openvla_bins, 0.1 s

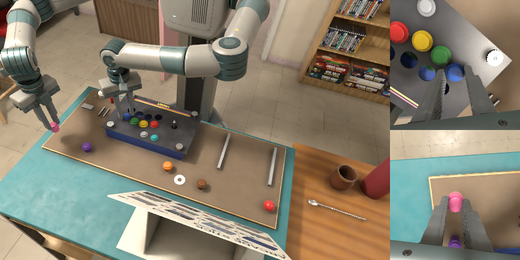R -498 -24 909, -8 63 77, 51 -64 58, 22. L -258 -62 980, -8 64 77, -87 33 -36, 32. Base. Camera 825, 8 -63 -77

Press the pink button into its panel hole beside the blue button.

128 128 128 128 128 128 0 128 126 126 128 128 128 74 128 128 128
